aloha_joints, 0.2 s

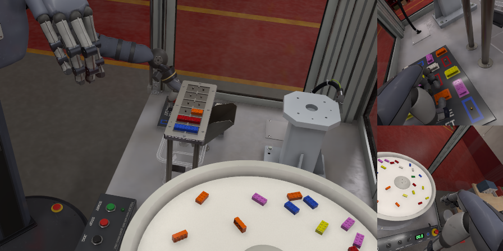R joints 118 10 -80 65 -102 94 -126, 611 -11 1379, 0 0 -100, 100 0 0, 96, tips 15 -12 123, 21 106 124, 4 106 125, -13 107 122, -28 104 102. L joints -33 19 48 85 58 -45 -16, 217 598 743, 11 -17 -98, -78 -63 2, 11, tips 18 -28 106, 18 -65 108, 6 -43 67, -10 -41 59, -22 -40 53. Torso joints 783. Base. Camera 1146 -296 1721, -55 56 -62, 68 73 6
[-0.568, 0.328, 0.843, 1.492, 1.009, -0.780, -0.282, 0.11, 0.018, -0.028, 0.106, 0.018, -0.065, 0.108, 0.006, -0.043, 0.067, -0.010, -0.041, 0.059, -0.022, -0.040, 0.053, 2.060, 0.179, -1.392, 1.138, -1.774, 1.641, -2.204, 1.00, 0.015, -0.012, 0.123, 0.021, 0.106, 0.124, 0.004, 0.106, 0.125, -0.013, 0.107, 0.122, -0.028, 0.104, 0.102, 0.783, 0.000, 0.000, 0.000]

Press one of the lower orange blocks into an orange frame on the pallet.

[-0.581, 0.319, 0.853, 1.508, 1.030, -0.770, -0.298, 0.11, 0.018, -0.029, 0.106, 0.017, -0.065, 0.108, 0.006, -0.043, 0.073, -0.010, -0.040, 0.062, -0.022, -0.039, 0.056, 2.060, 0.179, -1.392, 1.138, -1.774, 1.641, -2.203, 1.00, 0.015, -0.012, 0.123, 0.021, 0.106, 0.124, 0.004, 0.106, 0.125, -0.013, 0.107, 0.122, -0.028, 0.104, 0.102, 0.783, 0.000, 0.000, 0.001]
